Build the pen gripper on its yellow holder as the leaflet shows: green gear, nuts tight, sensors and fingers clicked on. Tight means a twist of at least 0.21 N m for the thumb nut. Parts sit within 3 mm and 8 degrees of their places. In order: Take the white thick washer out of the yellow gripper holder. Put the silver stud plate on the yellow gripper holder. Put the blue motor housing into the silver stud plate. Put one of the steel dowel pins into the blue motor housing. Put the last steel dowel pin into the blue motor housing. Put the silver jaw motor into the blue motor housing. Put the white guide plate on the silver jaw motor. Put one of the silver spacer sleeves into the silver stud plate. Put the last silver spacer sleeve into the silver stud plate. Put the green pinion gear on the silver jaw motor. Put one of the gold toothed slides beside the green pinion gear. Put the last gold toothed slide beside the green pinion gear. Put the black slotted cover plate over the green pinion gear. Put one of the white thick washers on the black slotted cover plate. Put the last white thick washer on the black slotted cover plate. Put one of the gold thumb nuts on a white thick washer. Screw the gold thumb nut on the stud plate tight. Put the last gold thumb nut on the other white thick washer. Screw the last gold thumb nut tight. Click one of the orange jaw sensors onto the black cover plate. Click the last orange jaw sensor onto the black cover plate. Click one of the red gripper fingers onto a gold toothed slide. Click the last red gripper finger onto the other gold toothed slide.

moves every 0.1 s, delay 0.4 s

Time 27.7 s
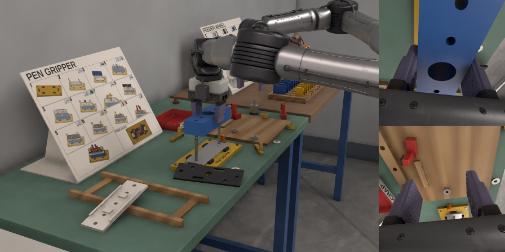C519 R552597631500600500588500452062e628543658 L514601560500600499588500452056e534543482

L500501500
hold
hold
hold
L499505500
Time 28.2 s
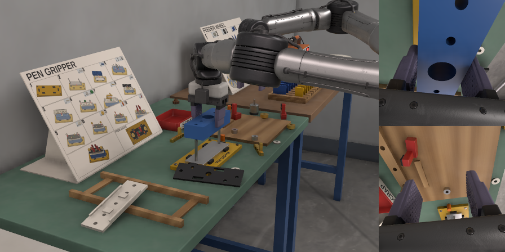C519 R552597631500600500588500452062e628543658 L514604560500600499588500452056e534545482

L499512500
L500517500
L500517500
L500518500
L500518500e500509502
L500517500e501506501
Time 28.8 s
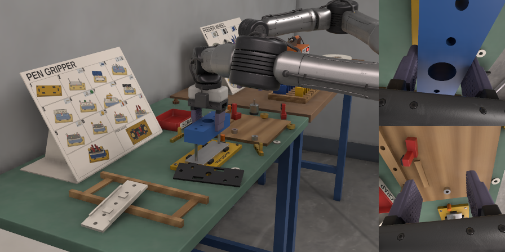C519 R552597631500600500588500452062e628543658 L513608560500600499588500452056e534548482

Re500499500 L500516500501500500500
L500512500
L500508500
hold
L500501500
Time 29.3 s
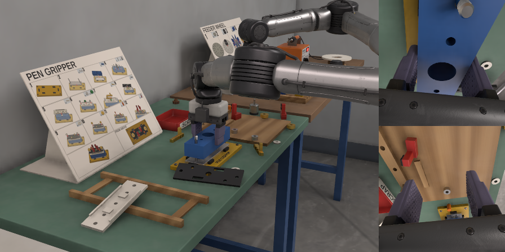C519 R552598631500600500588500452062e629544658 L514618560500600500588500452056e534553483

hold
L500501500
L500502500500500499510
L500502500500500499506
hold
hold
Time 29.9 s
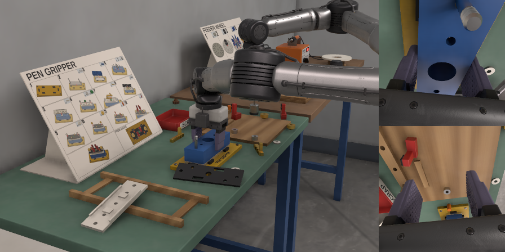C519 R552597631500600500588500452062e628543658 L514620560500600500588500452056e534553484

R499500499500500500460 L500498500
R491502497500500500460 L500490500
R481506494500501500460 L499480499
R468510490500502500500 L496473494
R458513486500503500468 L492471486
